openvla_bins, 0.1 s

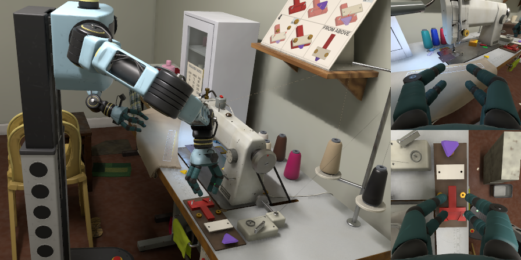R 31 187 1224, 4 99 10, -92 7 -38, 31, tips 19 -24 131, 19 24 131, -19 24 131, -19 -24 131. L -228 -27 1658, 92 39 -6, -22 37 -90, 36, tips 19 26 131, 19 -26 131, -19 -26 131, -19 26 131. Base. Camera 738, 8 -92 -39

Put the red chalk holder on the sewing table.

127 138 131 128 127 128 71 128 128 128 128 128 128 128 128 128 128 128 128 128 128 128 128 128 128 84 128 128 128 128 128 128 128 128 128 128 128 128 128 128 128
